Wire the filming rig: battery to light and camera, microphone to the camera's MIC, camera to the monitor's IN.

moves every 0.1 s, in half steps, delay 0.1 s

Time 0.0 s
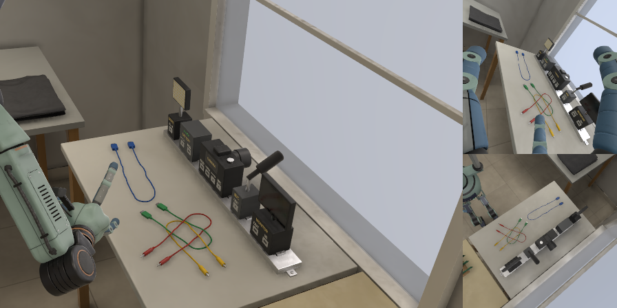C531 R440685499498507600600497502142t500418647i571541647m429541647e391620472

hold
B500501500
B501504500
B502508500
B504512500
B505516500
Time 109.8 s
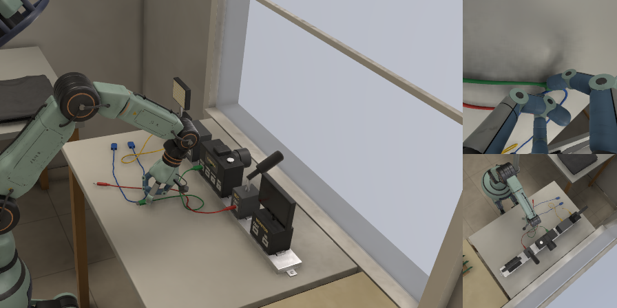C531 R460765603464593490410463476028t500528602i515509632m484509633e414666576

Rt500499498
R498504500
hold
hold
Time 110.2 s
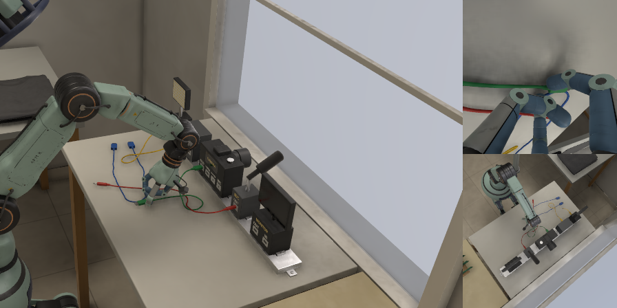C531 R460765603464593490410463476027t500528600i516509633m484509633e414666576

hold
R502500496t500501501
R502500494t500501502
R498500494
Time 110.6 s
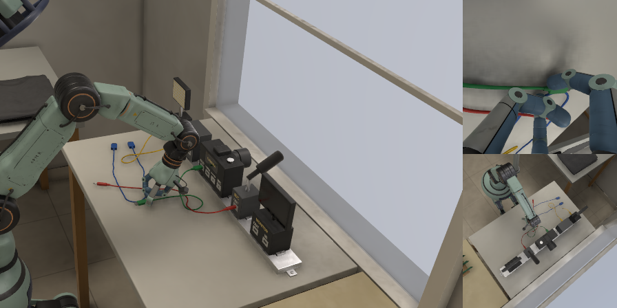C531 R460766603464593490410463476028t500528601i516509633m484509633e414666576

R496500496
Rt500500498
Rt500499498
hold
hold
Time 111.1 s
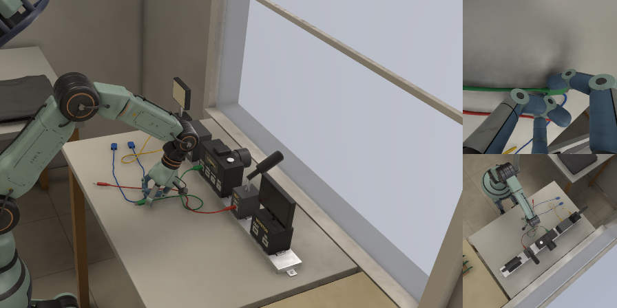C531 R460766602464593490410463476028t500528600i516509633m484509633e414666575

Ri493496502m507496502
Ri489494493m511494493
Rt500501501i488493491m512493491
Ri489493490m511493490
Rt500501502i489495490m511494490
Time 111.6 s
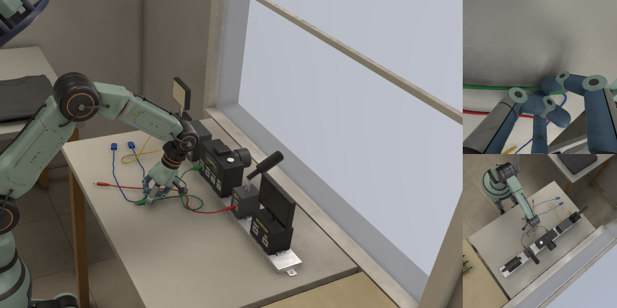C531 R460766602464593490410463476016t500528600i509504629m491505629e414666575

Ri488497490m512496490
Rt500499499i488499490m512498490
Ri488500491m511499491
Rt500499498i488500492
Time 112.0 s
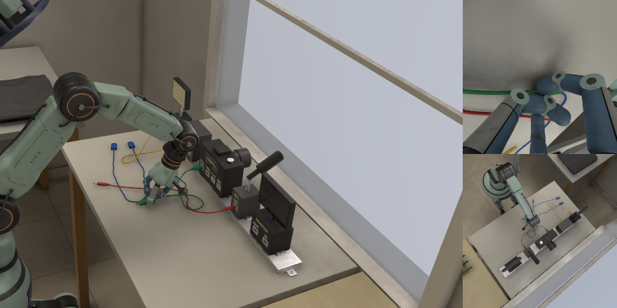C531 R460766602464593490410463476014t500528602i508500627m492501627e414666575

hold
hold
hold
hold
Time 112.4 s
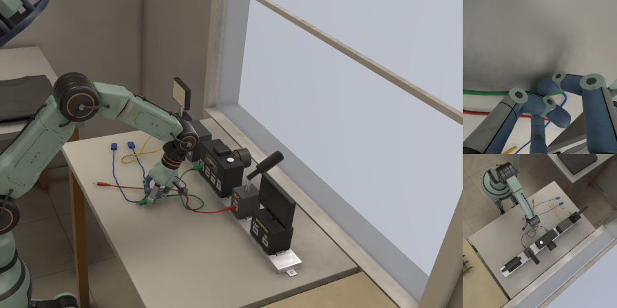C531 R460766602464593490410463476014t500527600i508501626m492501626e414666575

hold
hold
hold
hold
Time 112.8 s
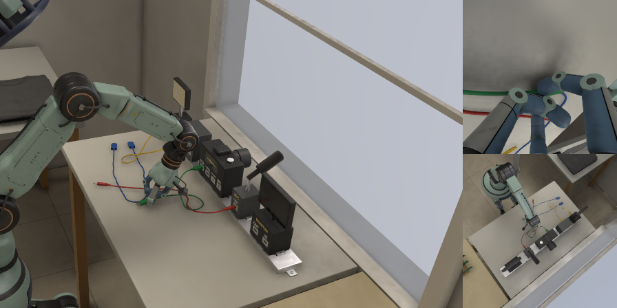C531 R460766602464593490410463476014t500527600i508500626m491501626e414666575

hold
hold
R498486500
R500472502500502500500
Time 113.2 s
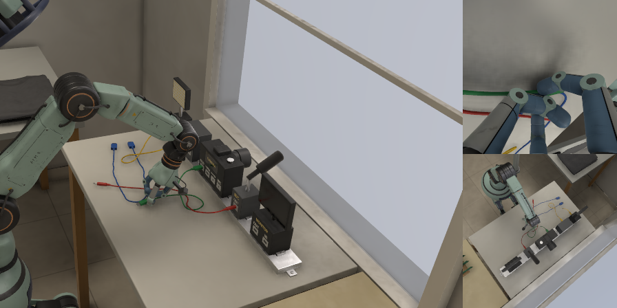C531 R460766602464593490410463476014t500527600i508500626m491501626e414666575

R500456506500512496500
R499448512498522492500
R499460520497534488500
R501478526495546486500
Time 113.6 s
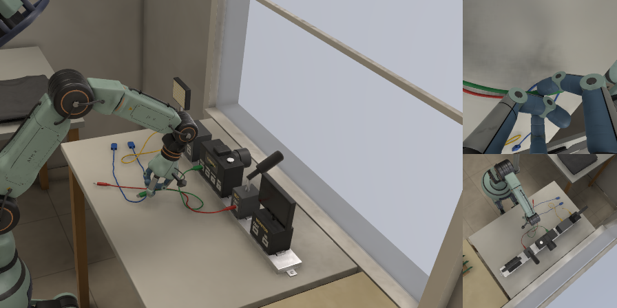C531 R460757603467594493407466483014t500527600i508500626m491501626e410663573

R503490528497550486500
R501494530499552486500
R501494530499552486500
R501494528501552488500
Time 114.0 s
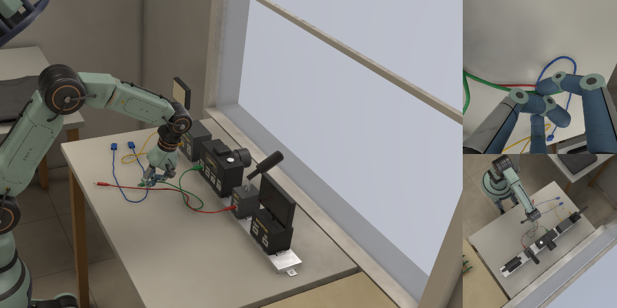C531 R460754610476597500405476519014t500527600i508501626m491501626e405660572

R501496528503552488500
R501496528502552490500
R501496530504552490500
R501496530506552490500
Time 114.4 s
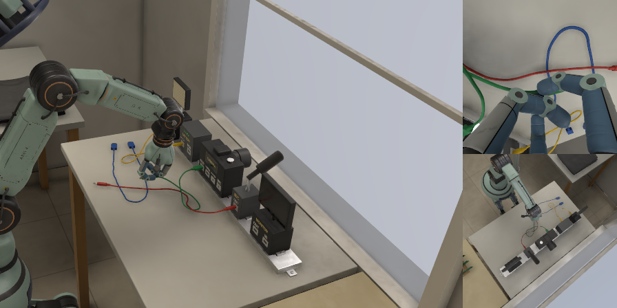C531 R461753616486599508417484554014t500527600i508501626m491501626e401657571

R501496530506552492500
R501496530506552494500
R503496530506552496500
R501498530508554496500
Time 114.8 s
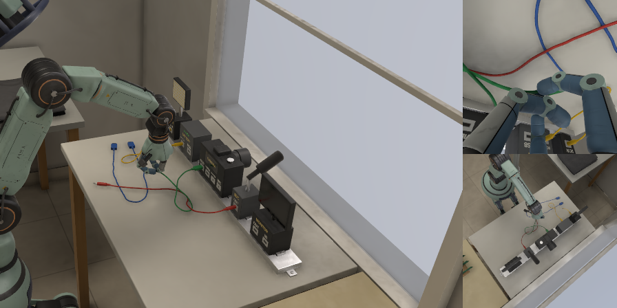C531 R461752623497599516443486581014t500527600i508501626m491501626e397655570

R501498530508554496500
R501498530508552496500
R501498530508552498500
R501500530510552498500
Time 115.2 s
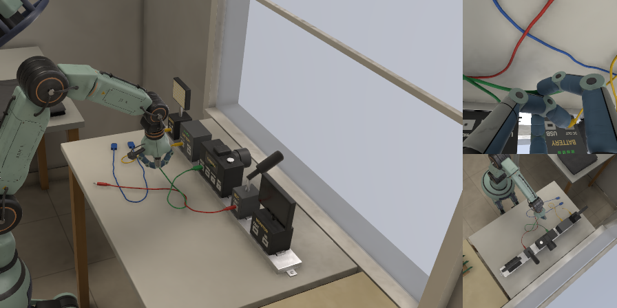C531 R462752629507598520479482596014t500527600i508501626m491501626e395654569

R501500530510552498500
R501500532510552500500
R501500532510554500500
R501502532510554500500
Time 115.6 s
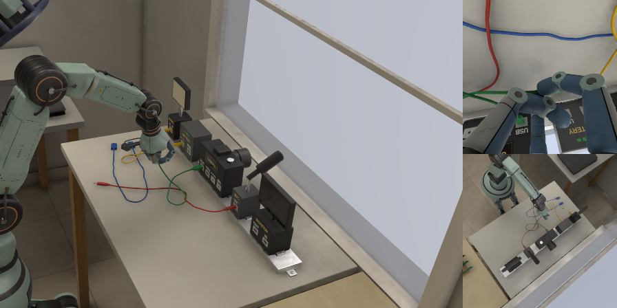C531 R462752636517596522517475595014t500527600i508500626m491501626e394654570

R499502532512552501500
R501502530512552501500
R501502530512552501500
R501502532514552501500
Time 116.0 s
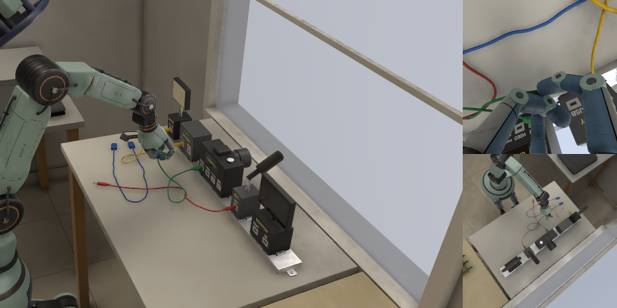C531 R463752643525594521552468579014t500527600i508500626m491501626e395655573

R501502532514552501500
R501502532514552499500
R501502532516552499500
R505506532518550499500
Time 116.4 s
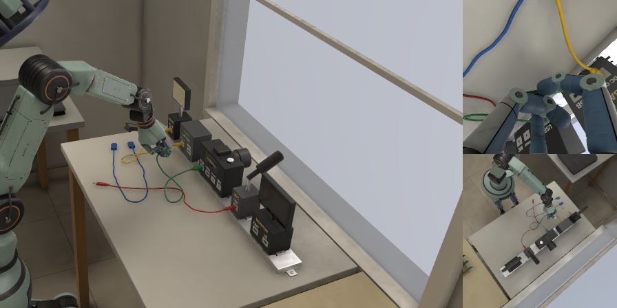C531 R464753650534592519577461550014t500527600i508500626m491501626e395656577

R513518535516544499500
R521530535514536499500
R523532525510522500500
R519524513
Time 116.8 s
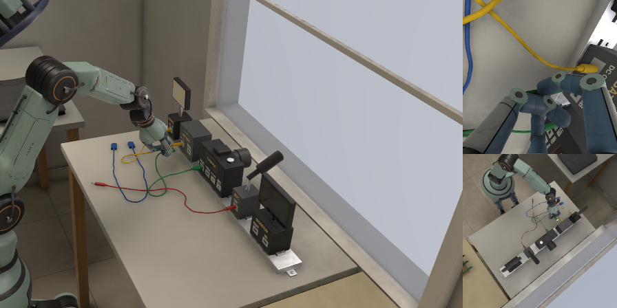C531 R466756657541590517588456518014t500527600i508500626m491501626e398660583

R510514504
R504504502500500498500
hold
hold
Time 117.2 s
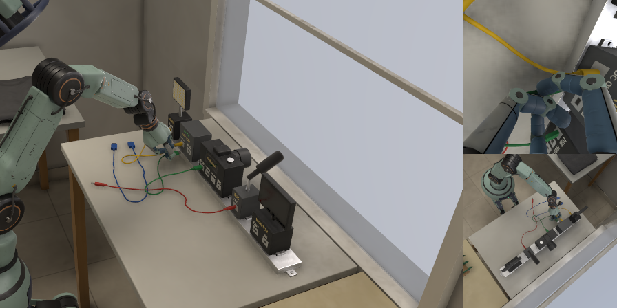C531 R469759659542589518589456514014t500527600i508500626m491501626e400662586

R496506490
R491510478502500500500
R486512463504500500500
R482514455506500498500
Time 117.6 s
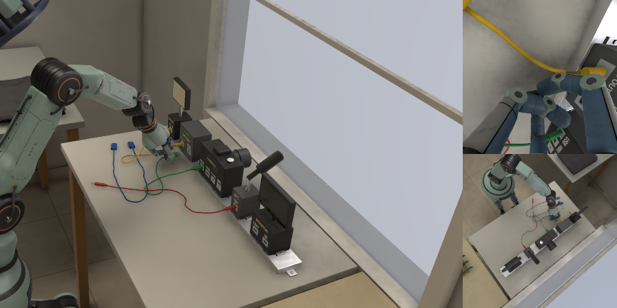C531 R468760657542589518588455514014t500527600i508500626m491501626e400661584

R480516451506502498500
R482518453506502500500
R487520467
R493520484502500500500
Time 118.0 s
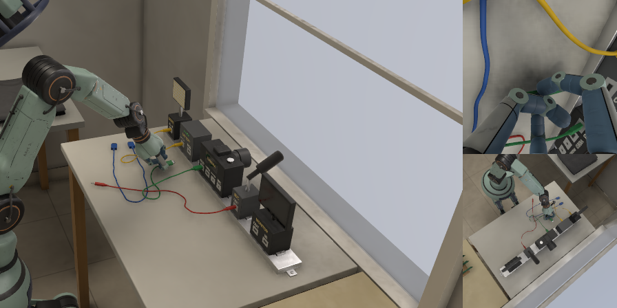C531 R464764647543588522588454511014t500527600i508500626m491501626e396657578

R496514496
hold
hold
hold
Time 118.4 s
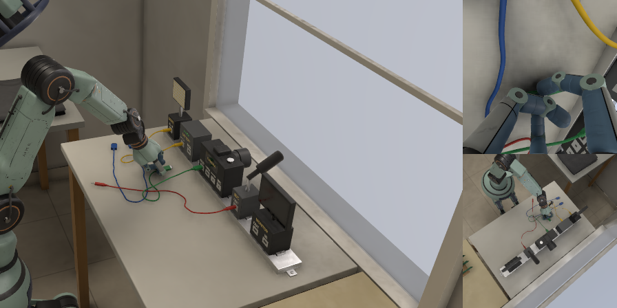C531 R463766645543587523588454511014t500527600i508500626m491501626e396657577

R500490500t500478524i510509508m491509508
R500478500500498500500t500455532i511511508m489510508
R502466496496488500500t500459527i513512508m489512508
R504462494490476502500t500472513i506506503m495505503
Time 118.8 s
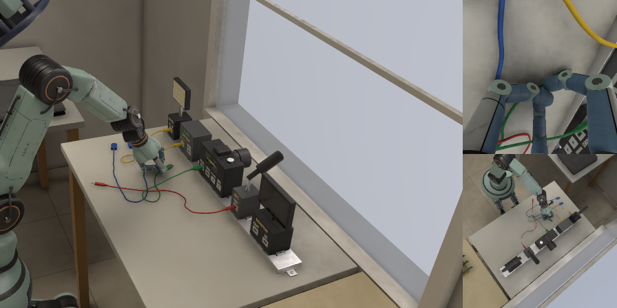C531 R463763645542587524588454512008t500499626i515508632m485508633e395656576

R502466494486464501500i500500499m500500499
R500474492484456501500m502497498
R502478490482452501500t500499500i497498498
R502480490484454501500i498499500
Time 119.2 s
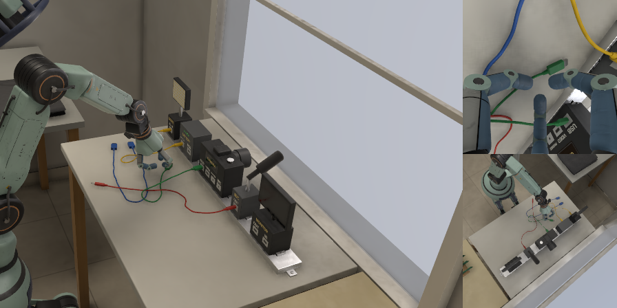C531 R463757643535591525581458541024t500481633i517510633m483510633e394654573

R502484492488462501500i499499500
R502488494492472502500m501500500
R500494498496484500500
hold
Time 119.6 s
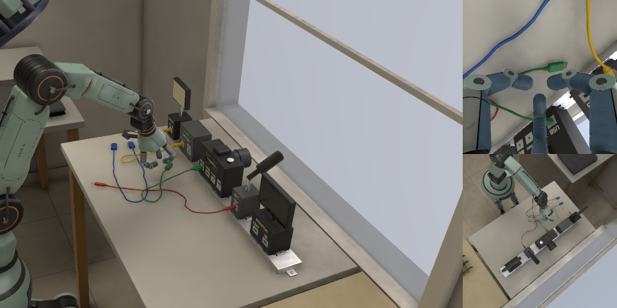C531 R463754642527593525568463563022t500481632i516509633m484509633e394654571

R500500500
hold
Rt500505504
Rt500515504
Rt500520495
Rt500526483
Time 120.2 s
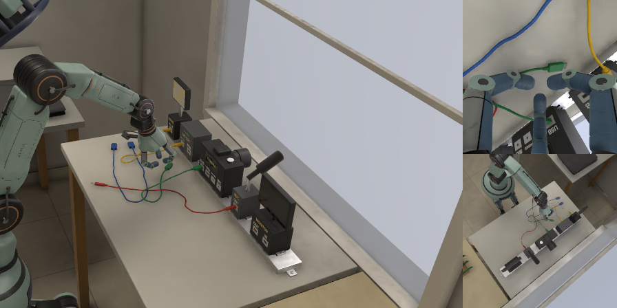C531 R463754642527593525567463564018t500486636i516509633m484509633e394654571

Rt500525480
Rt500522479
Rt500518480
Rt500511486
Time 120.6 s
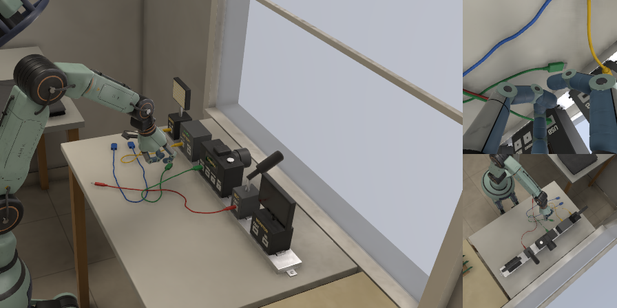C531 R463754642527593525568463564021t500517616i516509633m484509633e394654571

hold
hold
R504504502500494500500t500500498
R506508504500484502500t500500499
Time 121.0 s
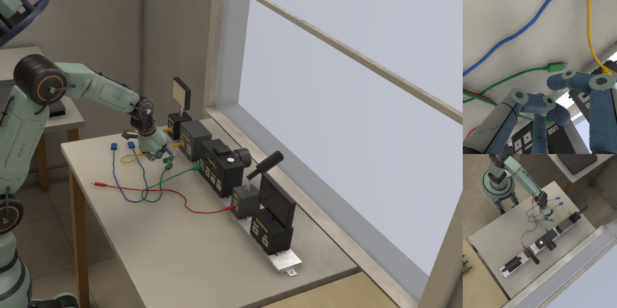C531 R463754642527593525568463564028t500528602i516509633m484509633e394654571

R510516506498472502500
R514520509498464500500t500500501
R516526511500458500500
R516526511502456500500
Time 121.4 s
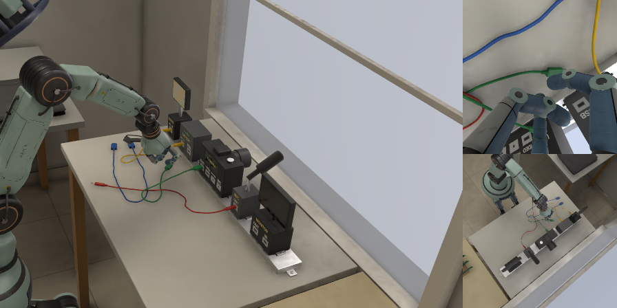C531 R465757643521593529555464576028t500528602i516509633m484509633e397656573

R512530509502464498500t500500498
R508532506502474498500
R504528504502486500500
R502520500
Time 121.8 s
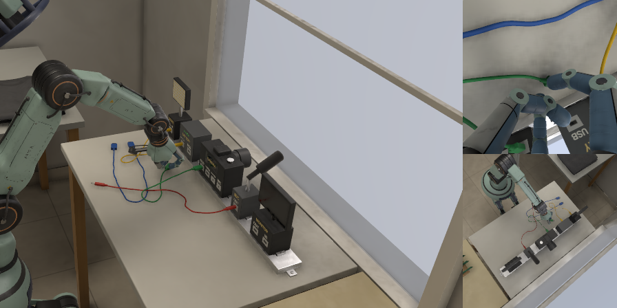C531 R467763645513593535532463587028t500528601i516509633m484509633e403660577

R500510500
Rt500500501
hold
Rt500500502
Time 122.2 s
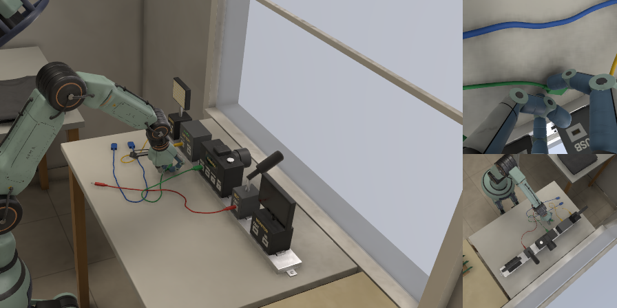C531 R468766646512593536531462587028t500528601i516509633m484509633e404661578

Ri493496502m507496502
Ri493496501m507496501
Rt500500498i488493491m512493491
Ri488493490m512493490
R500502500i489494490m511493490
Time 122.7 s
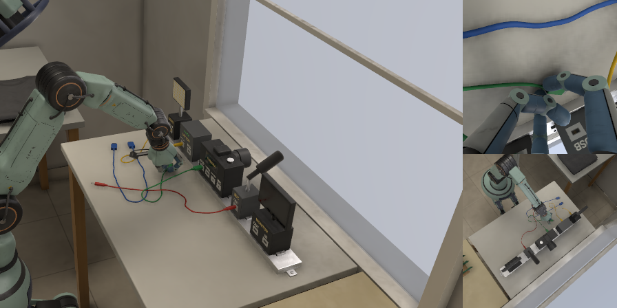C531 R468766646512593536531462587018t500528602i510505633m491506633e404661577

Ri488496490m511495490
Ri487498490m512498490
Ri487500490
Rt500500501i488500491
